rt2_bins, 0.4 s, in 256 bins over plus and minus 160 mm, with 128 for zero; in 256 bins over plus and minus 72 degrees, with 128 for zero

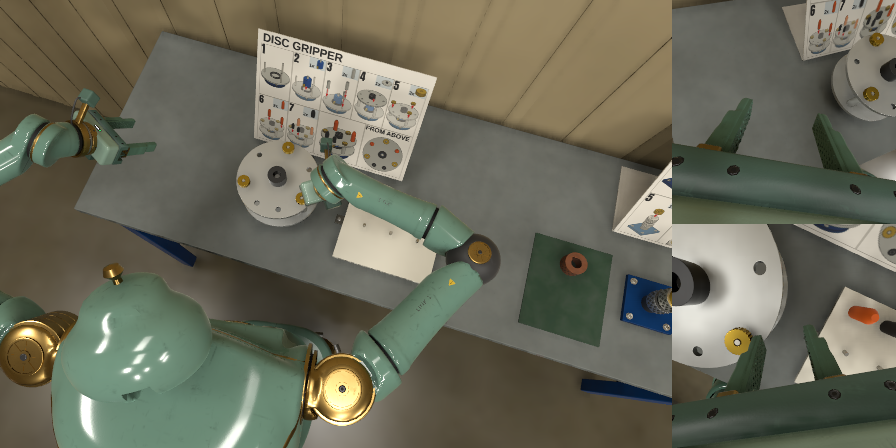R 465 -152 1001, 20 15 -97, 45 -89 -5, 41. L 506 252 1109, 50 -41 -76, -63 -78 0, 66. Base. Camera 106 -219 2007, 28 3 -96, 13 -99 1

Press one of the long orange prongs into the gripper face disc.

0 139 87 114 137 112 148 159 128 128 128 128 128 128 103 128 128 128
